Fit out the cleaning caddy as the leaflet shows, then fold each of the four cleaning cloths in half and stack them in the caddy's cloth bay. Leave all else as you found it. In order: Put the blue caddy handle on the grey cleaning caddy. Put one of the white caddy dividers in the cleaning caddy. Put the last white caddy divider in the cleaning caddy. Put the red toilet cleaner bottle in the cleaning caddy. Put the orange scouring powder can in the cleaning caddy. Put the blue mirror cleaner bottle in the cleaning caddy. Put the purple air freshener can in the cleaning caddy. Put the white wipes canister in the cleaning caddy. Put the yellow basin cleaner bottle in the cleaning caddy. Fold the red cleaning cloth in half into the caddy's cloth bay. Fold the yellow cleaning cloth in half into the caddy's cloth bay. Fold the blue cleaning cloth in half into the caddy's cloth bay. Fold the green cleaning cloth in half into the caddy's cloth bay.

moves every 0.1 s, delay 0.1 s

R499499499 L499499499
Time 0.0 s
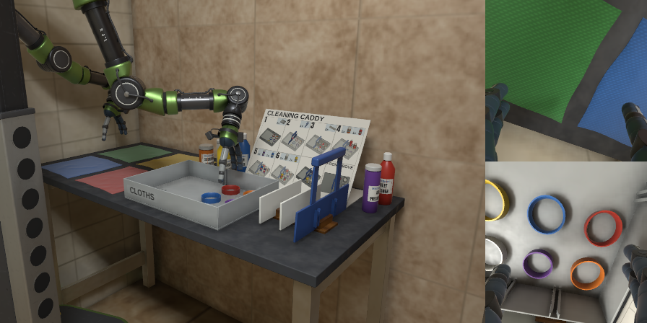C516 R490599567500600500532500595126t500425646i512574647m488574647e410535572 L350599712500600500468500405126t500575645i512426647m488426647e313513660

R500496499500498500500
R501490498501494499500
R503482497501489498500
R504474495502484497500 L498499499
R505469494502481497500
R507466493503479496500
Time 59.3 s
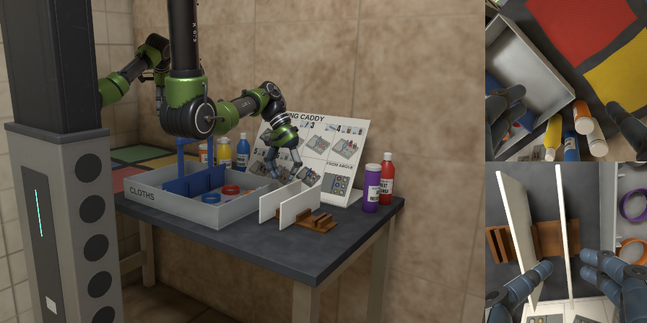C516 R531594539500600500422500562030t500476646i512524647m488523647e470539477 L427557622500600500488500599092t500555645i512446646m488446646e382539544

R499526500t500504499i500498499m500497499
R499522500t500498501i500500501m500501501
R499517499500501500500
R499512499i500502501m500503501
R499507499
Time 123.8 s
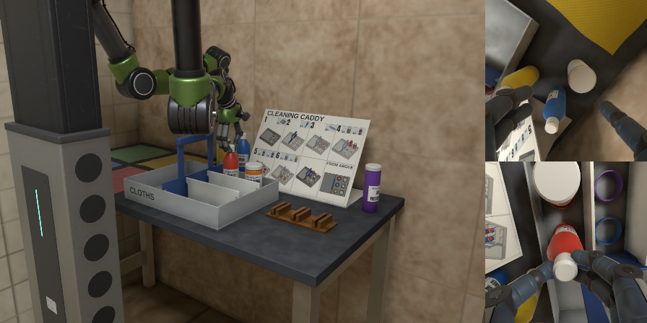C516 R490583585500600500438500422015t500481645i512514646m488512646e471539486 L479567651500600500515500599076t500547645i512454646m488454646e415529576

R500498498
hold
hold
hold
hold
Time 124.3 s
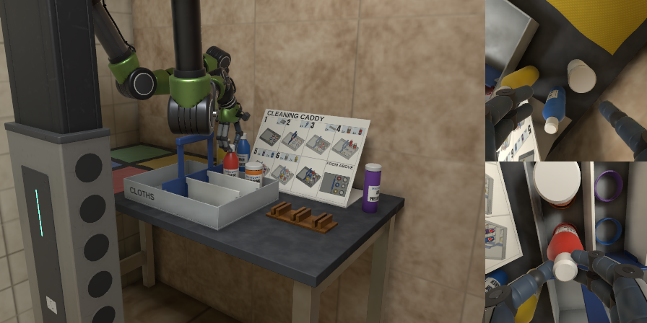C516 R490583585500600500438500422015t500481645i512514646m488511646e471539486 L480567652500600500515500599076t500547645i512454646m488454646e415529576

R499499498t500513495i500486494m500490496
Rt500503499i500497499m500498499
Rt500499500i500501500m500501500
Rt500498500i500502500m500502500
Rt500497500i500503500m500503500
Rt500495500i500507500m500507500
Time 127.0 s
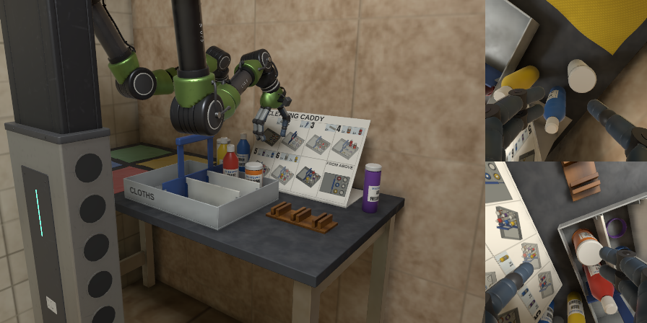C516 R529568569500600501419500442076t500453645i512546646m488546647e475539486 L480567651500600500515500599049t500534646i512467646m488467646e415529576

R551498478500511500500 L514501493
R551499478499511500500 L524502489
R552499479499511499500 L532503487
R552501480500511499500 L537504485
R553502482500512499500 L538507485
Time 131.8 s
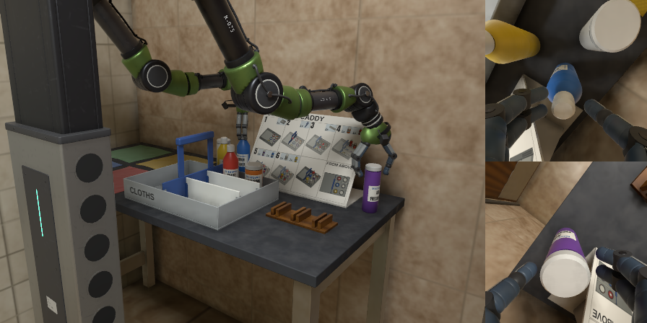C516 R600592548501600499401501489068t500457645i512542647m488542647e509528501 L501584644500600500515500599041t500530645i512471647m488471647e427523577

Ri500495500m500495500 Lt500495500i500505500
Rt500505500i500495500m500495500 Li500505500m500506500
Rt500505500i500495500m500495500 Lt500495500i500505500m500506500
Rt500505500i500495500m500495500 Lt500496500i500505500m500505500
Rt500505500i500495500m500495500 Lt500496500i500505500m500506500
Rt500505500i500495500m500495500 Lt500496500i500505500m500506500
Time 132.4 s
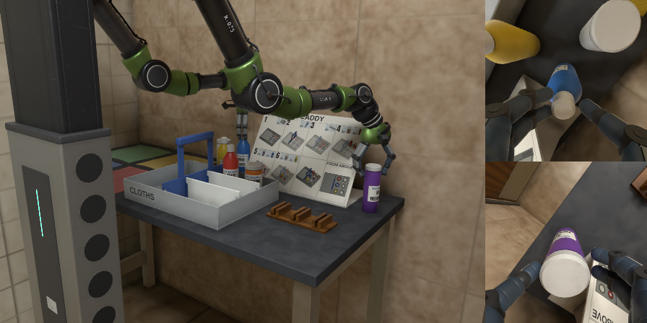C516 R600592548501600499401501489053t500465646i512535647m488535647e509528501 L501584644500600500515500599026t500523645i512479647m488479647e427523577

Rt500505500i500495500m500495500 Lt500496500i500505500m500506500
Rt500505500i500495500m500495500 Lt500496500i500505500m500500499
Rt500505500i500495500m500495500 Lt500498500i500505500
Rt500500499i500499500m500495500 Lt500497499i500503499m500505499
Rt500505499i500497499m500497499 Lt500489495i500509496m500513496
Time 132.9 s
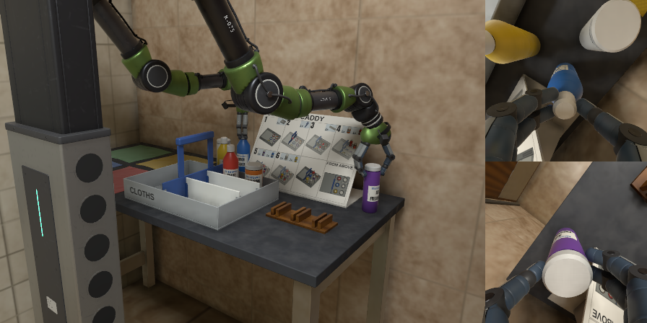C516 R600592548501600500401501489043t500470646i512530647m488529647e509528501 L501584644500600500515500599019t500519646i512483647m488482646e427523577

Rt500514496i500490498m500491498 Lt500487495i500510496
Rt500524492i500483495m500485495 Lt500485494i500512496m500512496
Rt500525491i500481495m500482495 Lt500485494i500512496m500513496
Ri500480495m500481495
Ri500480494 Li500512495
Lm500513495
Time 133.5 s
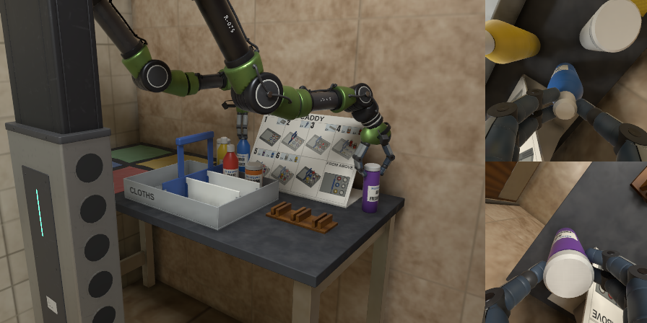C516 R600592548500600499401500489039t500473645i512529646m488528646e509528501 L501584644500600500515500599016t500518645i512485646m488485646e427523577

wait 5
R499492500 L498497500
R499486500 L498495500
R498477500 L498492500
R496470499 L498488500501500500500t500484493i500512495
R490463497 L498485499t500482492i500514494m500515493
R484460496500499500500 L498483499t500480491i500516494m500517493
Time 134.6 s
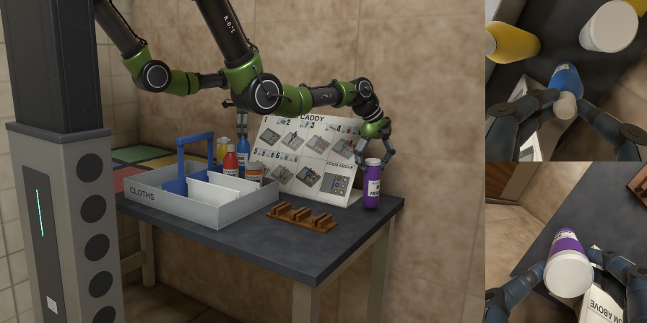C516 R600587548501600500401501489039t500473645i512529646m488528647e508528501 L501582644500600500515500599016t500518645i512485646m488485646e427523576

R474461493500498500500 L498481499t500479491i500517493m500518492
R465464492500497501500 L499480500
R460467491500497501500 L499480500
R458469490500496501500 L499480500
R456474490500495501500 L498481500
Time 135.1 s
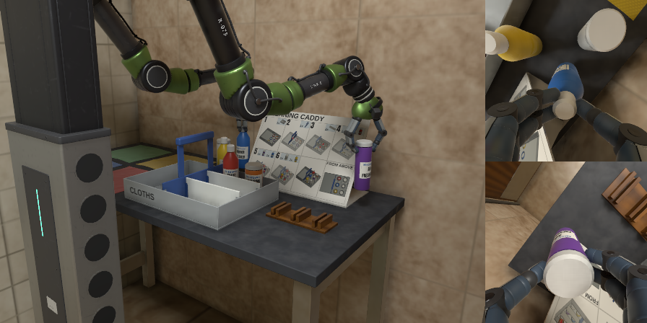C516 R589570545501600500401501486039t500473645i512529646m488528647e498533496 L501575644500600500515500599015t500517644i512485646m488485646e427523576

R454480491500494500500 L498481500
R451487492500493500500 L498481500
R449493493500492500500 L498481499
R448496494500490501500 L499481499
R448498494500490501500 L499482499
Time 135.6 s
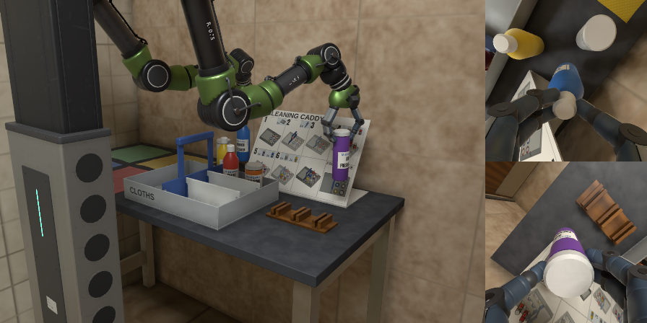C516 R570564542501600500403501476039t500473645i512529646m488528647e484538488 L501568644500600500515500599015t500517644i512485646m488485646e428522577

R448498494500490501500 L499481500
R447498494500490501500 L498482499
R447498494500490500500 L498481499
R447498493500490500500 L498481499
R448499493500490500500 L498481499
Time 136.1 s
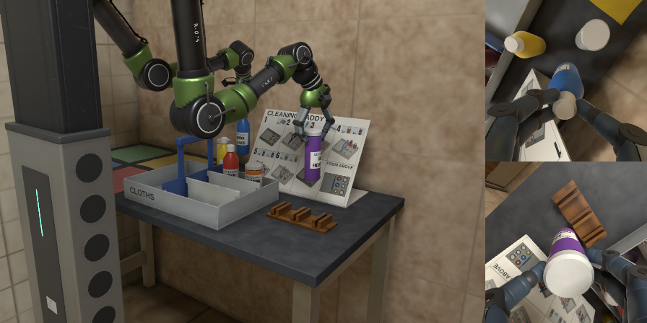C516 R548564540501600500407501462039t500473645i512529646m488528647e470539477 L501561644500600500515500599015t500517644i512485646m488485646e428522577

R448499494500490501500t500522493m500481494 L498481499
R448499495500489501500 L497482498
R448498498500489501500 L497482498
R449499503500488501500 L496482498
R451499509500487501500 L496482497
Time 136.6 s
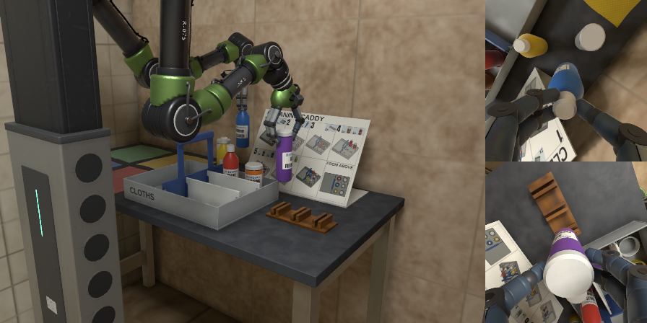C516 R529563538500600500413500450039t500473645i512529646m488528646e461538467 L500554644500600501515499599015t500517644i512485646m488485646e429521578

R452500515500486500500 L496481497
R452499518501485500500 L495482497
R452500520501484501500 L495482497
R453500520500484501500 L495482497
R456504519500485501500 L495481497
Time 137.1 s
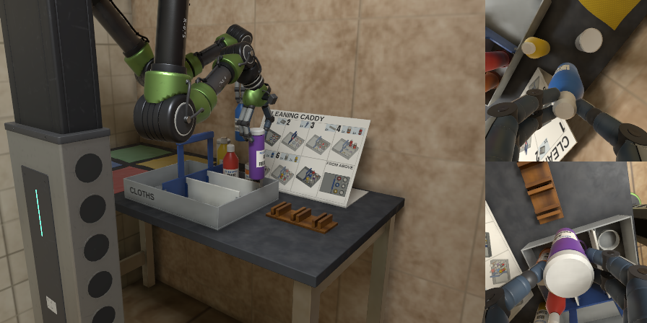C516 R507564544501600500427501432039t500473645i512529646m488528646e462537457 L499547643500600500515500599015t500517644i512485646m488485646e429521578

R461510517500487501500 L495481497500500501500
R472522512501491501500 L495482497
R482532507 L496482497
R491536502500498500500 L496484497
R496535500500499500500 L497485497t500480492m500519492
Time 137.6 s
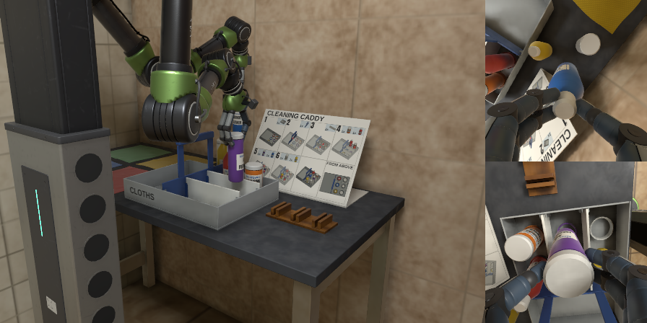C516 R495570550500600500437500422039t500473645i512529646m488528646e465536455 L497541642499600500515500599015t500517644i512485646m488485646e430520578

R498528499 L497488498
R499521499 L497491498
R499512499 L498494499
hold
hold
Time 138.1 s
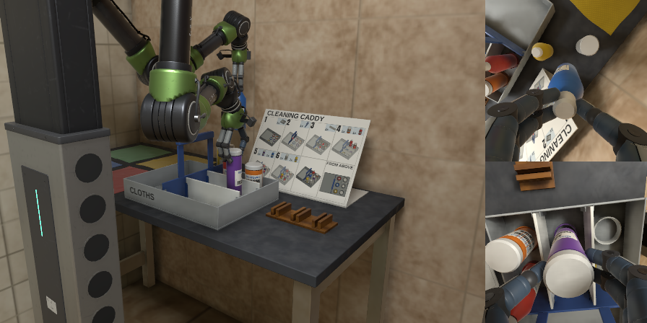C516 R494582550500600500438500422039t500473645i512529646m488528646e465536452 L497537641499600500515500599015t500517645i512485646m488485646e431519579

hold
hold
hold
hold
L499498498
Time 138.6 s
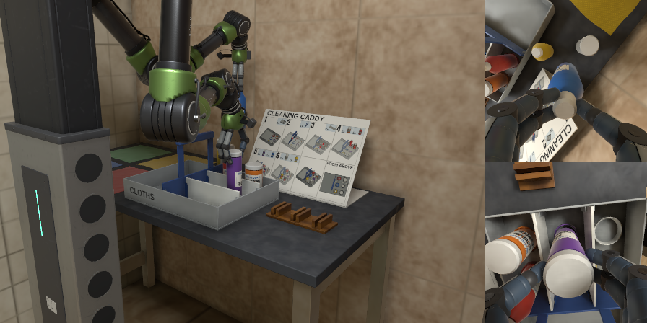C516 R494582550500600500438500422039t500473645i512529646m488528646e464536452 L497537641499600500515500599015t500517645i512485646m488485646e431519579

hold
hold
hold
hold
hold
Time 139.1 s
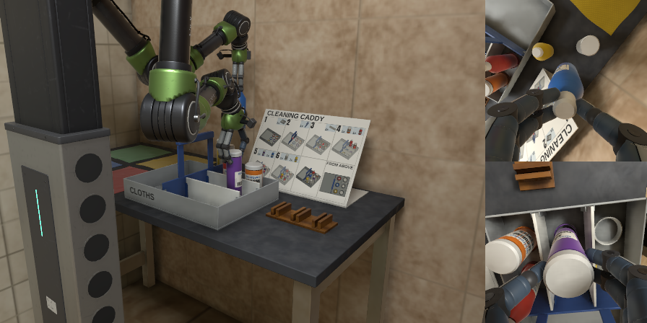C516 R494582550500600500438500422039t500473645i512529646m488528646e464536452 L497537641499600500515500599015t500517645i512485646m488485646e431519579

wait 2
R499500499
R499502499
R499504499
R499506499
R499506499
R499507499
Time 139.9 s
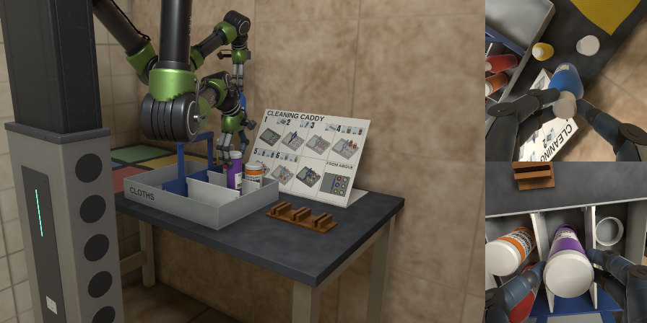C516 R494584550500600500438500422039t500473645i512529646m488528646e464536452 L497537641499600500515500599015t500517645i512485646m488485646e431519579

R499506499
R499506499
R499506499 Lt500481491m500520491
R499506499
R499506499
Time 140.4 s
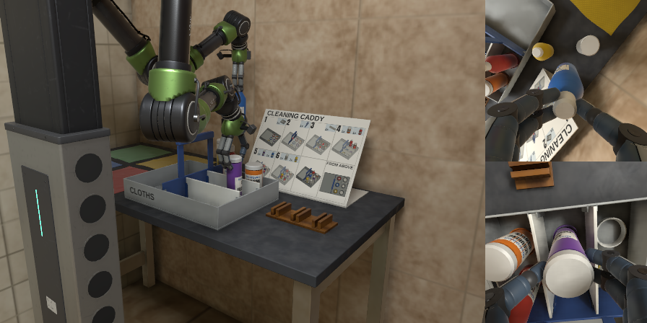C516 R494587550500600500438500422039t500473645i512529646m488528646e464536452 L497537641499600500515500599015t500517645i512485646m488485646e431519579

R499506500
R499506500
R499506500
R499507499
R499507499
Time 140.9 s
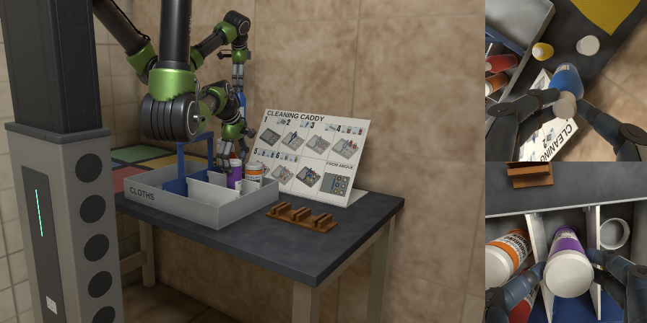C516 R494590550500600500438500422039t500473645i512529646m488528646e464536452 L497537641499600500515500599015t500517644i512485646m488485646e431519579

R499506499
R499499499
hold
hold
hold
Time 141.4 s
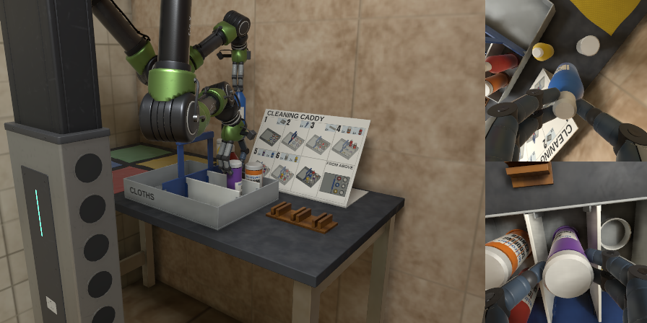C516 R494591550500600500438500422039t500472645i512529646m488528646e464536452 L497537641499600500515500599015t500517644i512485646m488485646e431519579

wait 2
Rt500519494i500483495m500484495
Rt500508498i500493498m500493498
Rt500499500i500501500m500501500
Rt500498500i500502500m500502500
Rt500497500i500503500m500503500
Rt500497500i500504500m500504500
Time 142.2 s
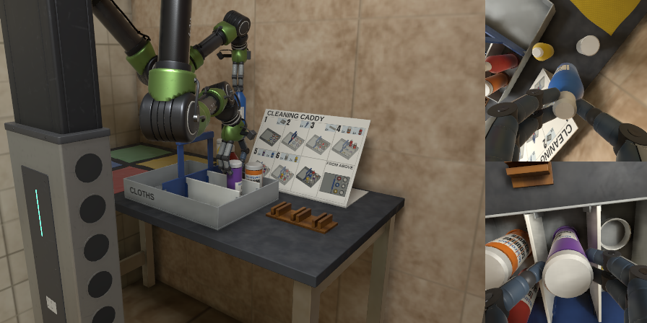C516 R494591550500600500438500422043t500470645i512531646m488530646e464536452 L497537641499600500515500599015t500517644i512485646m488485646e431519579

Rt500489500i500510500m500510500
Rt500489500m500510500
hold
hold
hold
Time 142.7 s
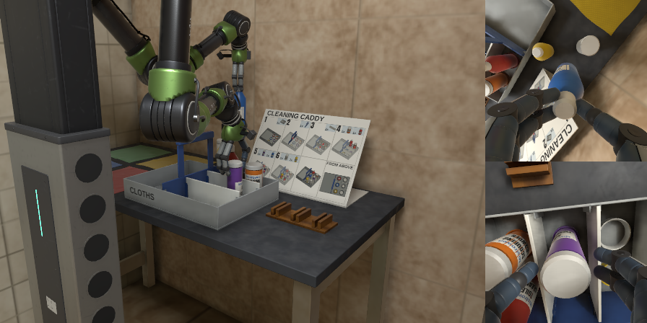C516 R494591550500600500438500422065t500458645i512540646m488540646e464536452 L497537641499600500515500599015t500517644i512485646m488485646e431519579

hold
hold
hold
R499500499
hold
R499500498
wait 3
R499490500
R499480500
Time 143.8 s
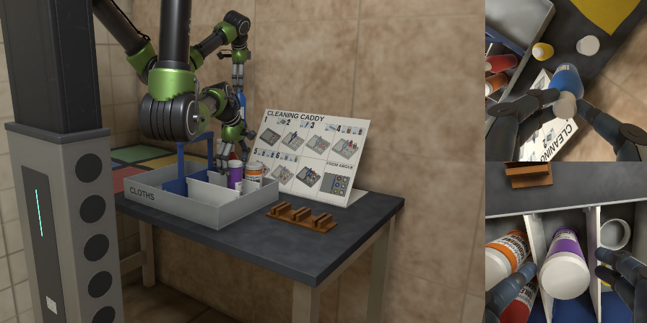C516 R494591550500600500438500422066t500458645i512541646m488541646e464536451 L497537641499600500515500599015t500517644i512485646m488485646e431519579

R499464500 Lt500482493m500521490
R500455498500501500500
R504455494500504500500
R511462488500507500500
R519474481500513500500
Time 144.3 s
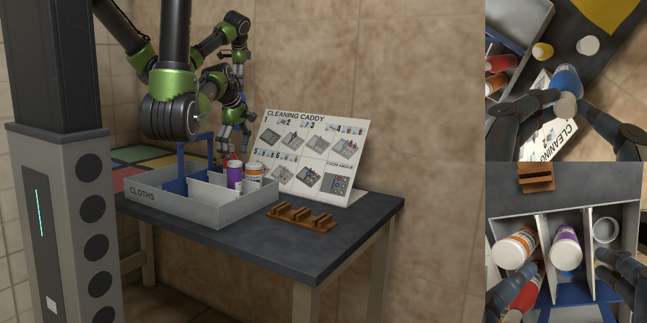C516 R495576549500600501436500423066t500458645i512541646m488541646e464536452 L497537641499600500515500599015t500518645i512485646m488485646e431519579

R525484475500517500500
R529491471500520500500
R531493470499520500500 L499498497
R532494469499521500500 L499498490500502500500
R531494469499521499500 L499498479500504500500
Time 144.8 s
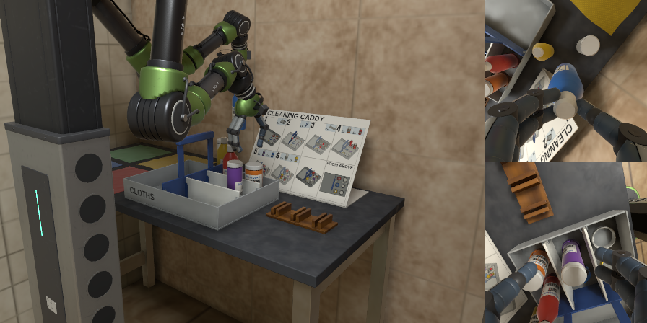C516 R506570539499600501419500441066t500458645i512541646m488541646e459535451 L497537641499600500515500599015t500518645i512485646m488485646e431519579

R530495470500521499500 L499498465500507500500
R529495471500521499500 L500498452500509500500
R528496471500521499500 L499498445500511500500
R527497472499521499500 L500498442499512499500
R525498473499521499500 L500498442499512499500
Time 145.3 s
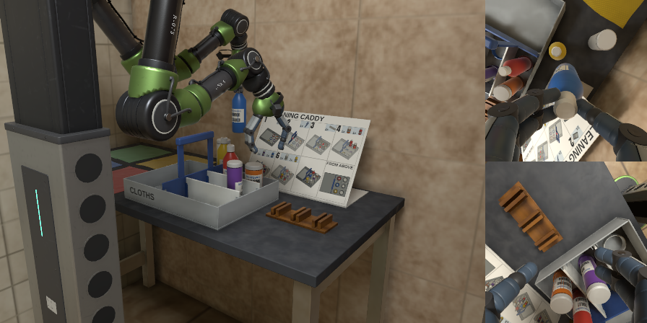C516 R521568526500600501404500471066t500458645i512541646m488541646e452535454 L497537622500600501527499596015t500518645i512485646m488485646e427525569

R524498474499521500500 L499498442499512500500
R524498474499521500500 L495499443499512500500
R524498475500521500500 L492498444500513500500
R524498475500521499500 L487498444499513500500
R523498474500521499500 L483498445500514500500
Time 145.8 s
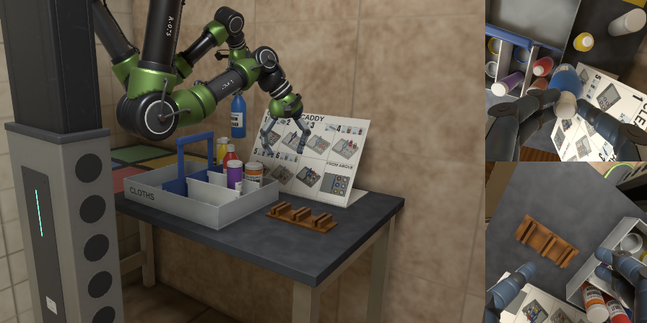C516 R530568516499600501400499498066t500458645i512541646m488541646e451536459 L496537601500600500542500591015t500518645i512485646m488486646e423529561

R523498474499520499500 L478499446499513500500
R523498474499521500500 L473500449499511500500
R524498474499521500500 L469500452499509500500
R524498475499521500500 L465501455499507500500
R521498477499518499500 L463502457500506501500t500480491i500516493
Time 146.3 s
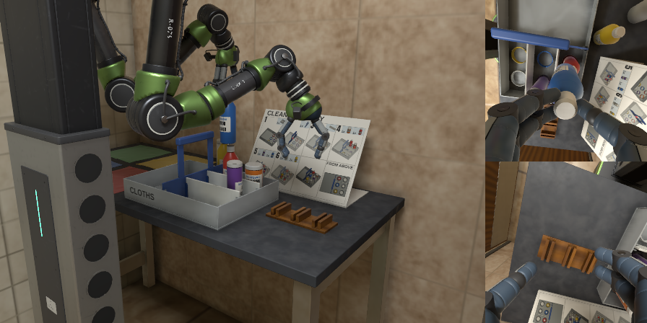C516 R542567505499600501405499531066t500458645i512541646m488541646e454538468 L485537578501600500558500582015t500518645i512485646m488486646e409536551

R518498481499516499500 L464506460500505501500
R513499485500512499500 L472516468500504501500
R510499489500509500500 L480529478499503500500
R505499493500506500500 L489542489
L495550496
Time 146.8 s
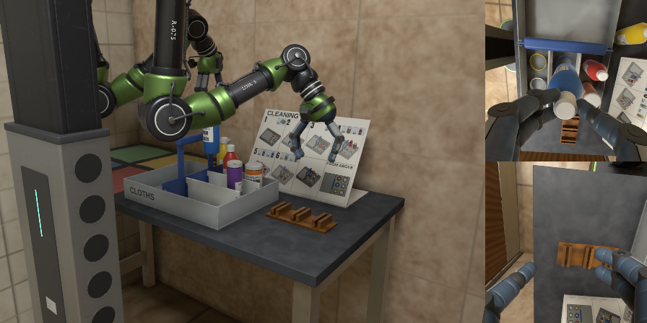C516 R548567499500600501412500547066t500458645i512541646m488541646e458538472 L475545565500600500562500578015t500518645i512485646m488486646e393539546

R500499499 L498555499
L498555499
L498550499
L498542499
L498532499
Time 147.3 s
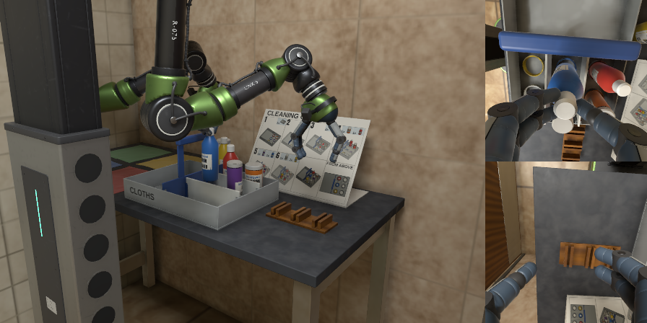C516 R548567498500600500412500548066t500458645i512541646m488541646e458538472 L475568565500600500562500578015t500518645i512485646m488486646e382539546

L499523499
L499513499
hold
hold
L499499500
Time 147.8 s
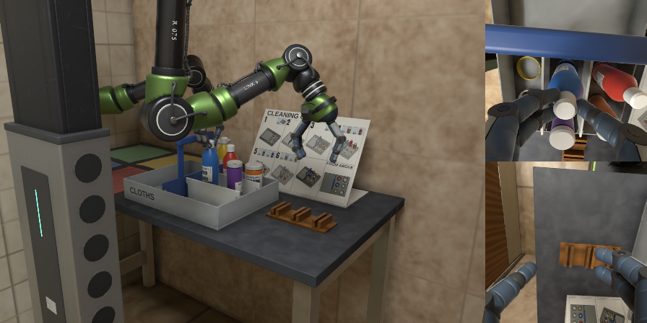C516 R548567499500600500412500548066t500458645i512541646m488541646e459538472 L475574565500600500562500578015t500518645i512485646m488486646e380539546

hold
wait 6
L498499499
L498501500
L498503501
L498505501
